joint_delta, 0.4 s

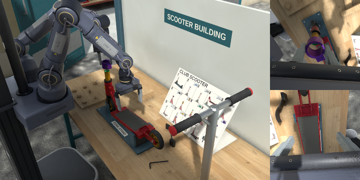R joints 38 14 -8 113 -29 38 -105, 290 -499 961, -2 -12 -99, -99 17 0, 110. L joints -32 69 51 66 -54 88 -47, 366 -224 1065, 0 0 -100, 77 -64 0, 46. Torso joints 579. Base. Camera -387 -1318 1723, 55 63 -54, 73 -68 -5

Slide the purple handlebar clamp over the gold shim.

R500500500500500500500501 L506513489516493475511494 B500500500
